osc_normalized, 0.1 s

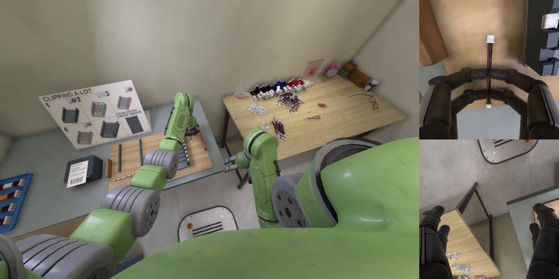R 282 -220 112, 9 -3 -100, 29 96 0, 126, tips 18 -79 144, 18 78 144, -18 78 144, -18 -78 144. L 603 -28 7, 0 0 -100, 11 99 0, 0, tips 18 7 131, 18 -9 131, -18 -9 131, -18 9 130. Base. Camera 99 -19 713, 51 -13 -85, -25 -97 0

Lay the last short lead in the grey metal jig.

[0.000, 0.000, 0.000, 0.000, 0.000, 0.000, -1.00, 0.000, 0.000, 0.000, 0.000, 0.000, 0.000, 0.000, 0.000, 0.000, 0.000, 0.000, 0.000, 0.000, 0.000, 0.019, 0.000, 0.000, 0.000, 1.00, 0.000, 0.027, 0.001, 0.000, -0.020, 0.000, 0.000, -0.011, 0.000, 0.000, 0.012, 0.000, 0.000, 0.000, 0.000]
